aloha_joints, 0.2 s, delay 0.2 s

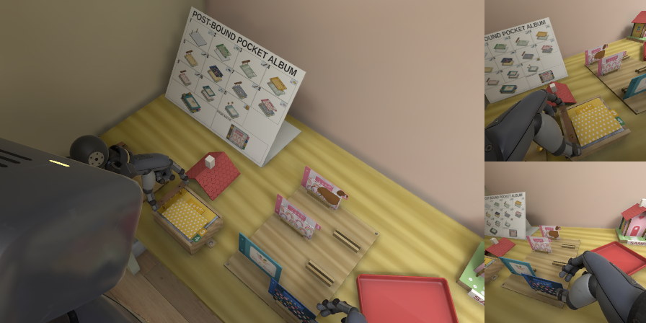R joints 34 87 -96 135 -41 -34 158, 329 -226 101, 18 64 -75, 96 -26 0, 20, tips 14 29 124, 23 64 125, 6 64 126, -10 41 66, -22 39 60. L joints -3 22 0 118 46 -76 6, 439 189 91, -10 -38 -92, -97 25 0, 56, tips 15 1 125, 15 -96 125, 7 -45 62, -10 -43 56, -22 -42 51. Torso joints 767. Base. Camera 61 -177 896, 54 26 -80, 45 -89 2
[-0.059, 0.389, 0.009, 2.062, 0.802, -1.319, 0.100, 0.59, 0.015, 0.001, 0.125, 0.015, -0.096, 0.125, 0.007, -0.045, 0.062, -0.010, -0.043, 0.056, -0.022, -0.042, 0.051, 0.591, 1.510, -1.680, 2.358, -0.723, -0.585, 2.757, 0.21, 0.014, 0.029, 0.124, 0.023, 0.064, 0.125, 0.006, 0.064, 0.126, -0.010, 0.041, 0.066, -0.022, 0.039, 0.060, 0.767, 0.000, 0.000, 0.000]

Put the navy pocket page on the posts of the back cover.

[-0.064, 0.384, 0.002, 2.049, 0.794, -1.302, 0.090, 0.42, 0.016, -0.016, 0.126, 0.016, -0.080, 0.127, 0.007, -0.045, 0.062, -0.010, -0.043, 0.056, -0.021, -0.042, 0.051, 0.577, 1.439, -1.686, 2.333, -0.708, -0.637, 2.734, 0.11, 0.015, 0.034, 0.124, 0.023, 0.059, 0.125, 0.006, 0.058, 0.126, -0.010, 0.041, 0.066, -0.021, 0.039, 0.059, 0.767, 0.000, 0.000, 0.000]
